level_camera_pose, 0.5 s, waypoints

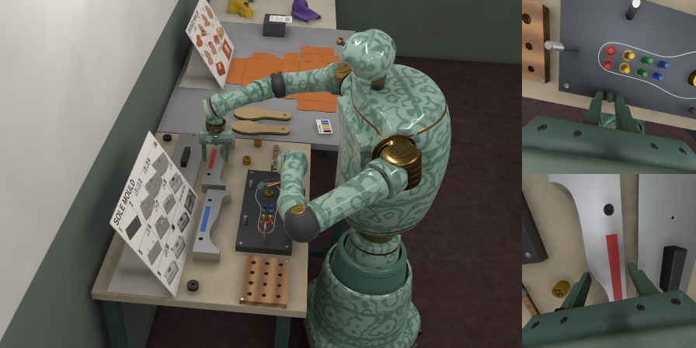R -116 1218 1668, 0 100 0, -100 0 -3, 66. L 125 1202 1337, 0 100 -1, 8 1 100, 22. Base. Camera 1262, 2 61 79, 100 -4 0
R471805667500600500400500497066 L531801584500600499508501600022 B500500500

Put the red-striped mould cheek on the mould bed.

R471811667500600500400500497026 L529785569500600500507501600050
